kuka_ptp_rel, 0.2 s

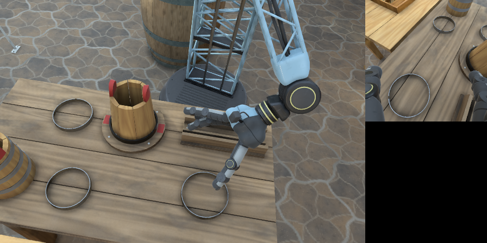R joints -6 60 36 93 86 -73 46, 820 201 981, 49 -56 -66, -73 -69 4, 152, tips 0 -93 176, 30 124 157, 0 91 178, -30 125 157. Torso joints 619. Base. Camera 1201 246 1630, -56 -18 -81, -39 92 7

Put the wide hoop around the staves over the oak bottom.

PTP_REL {A1 1.54, A2 0.06, A3 -0.29, A4 4.51, A5 -10.17, A6 7.06, A7 -1.35}
